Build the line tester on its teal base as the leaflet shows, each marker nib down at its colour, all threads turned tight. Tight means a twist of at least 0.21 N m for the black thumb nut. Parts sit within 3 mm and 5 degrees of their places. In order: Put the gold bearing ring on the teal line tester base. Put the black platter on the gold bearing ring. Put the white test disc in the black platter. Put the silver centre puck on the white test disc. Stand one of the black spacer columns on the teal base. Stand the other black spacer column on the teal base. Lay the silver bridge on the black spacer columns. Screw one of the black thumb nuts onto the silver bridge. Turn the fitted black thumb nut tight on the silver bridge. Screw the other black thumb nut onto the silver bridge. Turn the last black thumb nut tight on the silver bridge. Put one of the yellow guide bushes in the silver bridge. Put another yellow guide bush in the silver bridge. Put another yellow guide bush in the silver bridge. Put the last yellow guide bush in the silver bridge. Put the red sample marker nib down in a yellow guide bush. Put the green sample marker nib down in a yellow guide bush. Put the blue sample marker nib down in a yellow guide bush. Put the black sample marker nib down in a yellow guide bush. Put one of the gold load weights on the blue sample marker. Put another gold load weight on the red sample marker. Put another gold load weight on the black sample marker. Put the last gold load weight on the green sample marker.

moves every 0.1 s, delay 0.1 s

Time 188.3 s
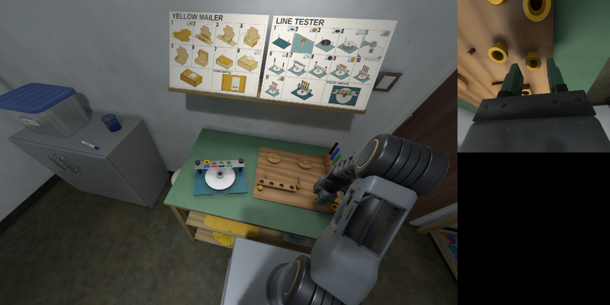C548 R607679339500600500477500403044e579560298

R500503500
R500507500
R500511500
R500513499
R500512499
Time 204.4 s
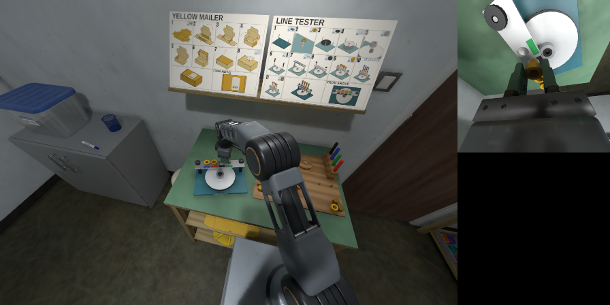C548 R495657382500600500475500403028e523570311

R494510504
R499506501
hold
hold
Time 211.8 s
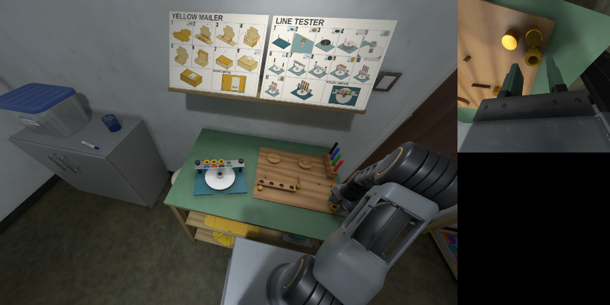C548 R624679329500600500519500402043e588562293

hold
R500500501
hold
hold
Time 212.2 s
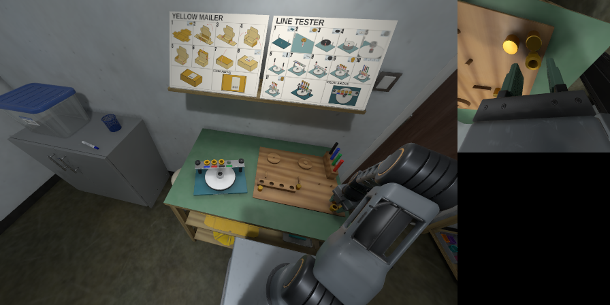C548 R626679329500600500519500402043e589562293

hold
R500504500
R500508500
R500511501
R500512501
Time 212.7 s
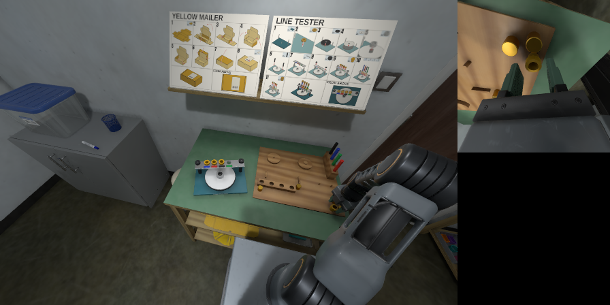C548 R625681329500600500519500402043e589563293

R500511501
R500508500
R500504500
hold
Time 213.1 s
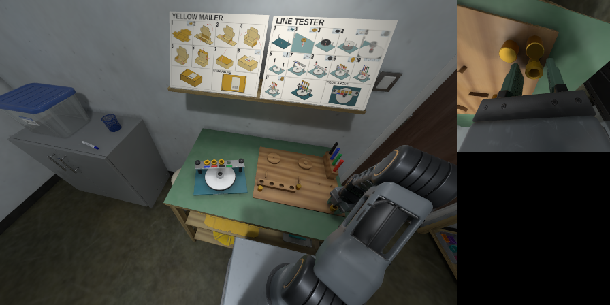C548 R625685330500600500519500402043e591566295

hold
R500500500500500500474
hold
hold
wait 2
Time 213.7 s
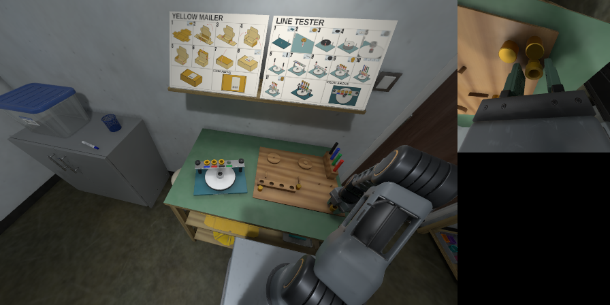C548 R625685330500600500519500402033e591566295

hold
hold
hold
R499493500
R497485500
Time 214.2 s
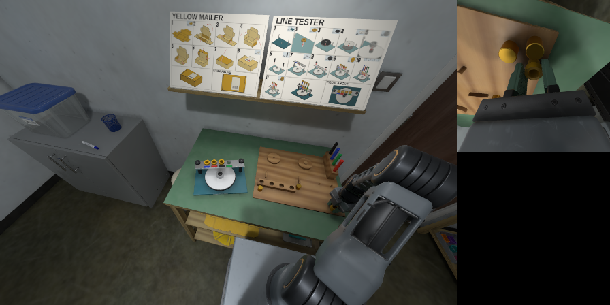C548 R625685330500600500519500402029e591566295

R488479502
R476478504
R462481507500499500500
R452487509500498500500
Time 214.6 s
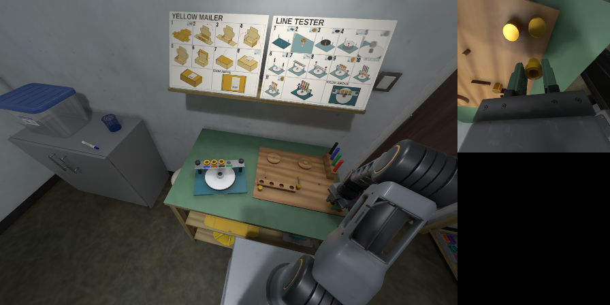C548 R618677331500600500519500402029e585560293

R448491510500498501500
R448492511500498501500
R447492512
R447492514500498500500
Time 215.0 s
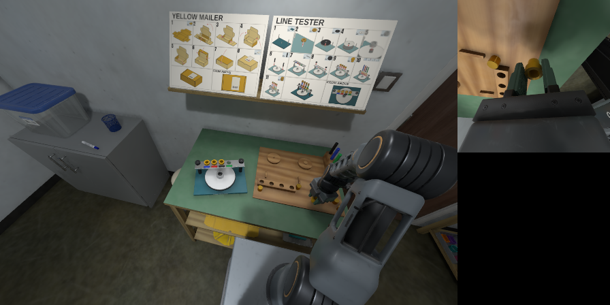C548 R597672335500600500522500402029e573554294

R448491515500498500500
R449491516499498501500
R449491518500498501500
R449492520500498501500
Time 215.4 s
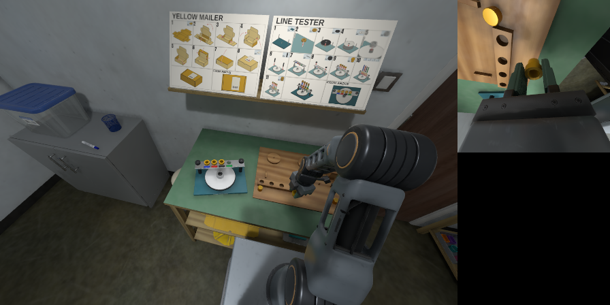C548 R575669342500600500524499403029e562550295

R450491521500498500500
R451491522500498500500
R451492523500498501500
R451492524500498501500
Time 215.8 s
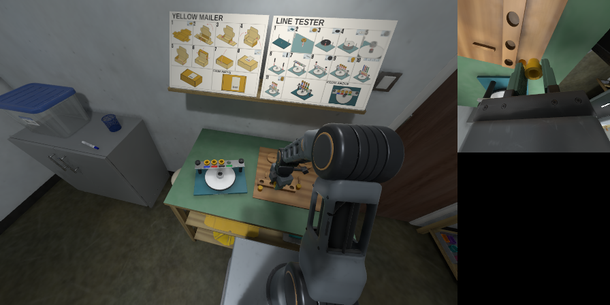C548 R554665351501600500527500404029e551550296

R452492526
R452492527500498500500
R454492528
R454491528500498501500
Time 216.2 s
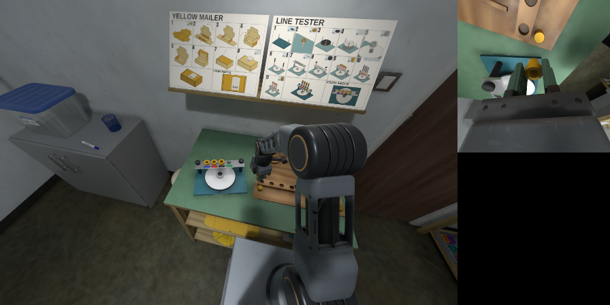C548 R534662361501600500530499404029e542553300

R455491529500498501500
R456492530501498500500
R457492532501498500500
R458493531500498501500
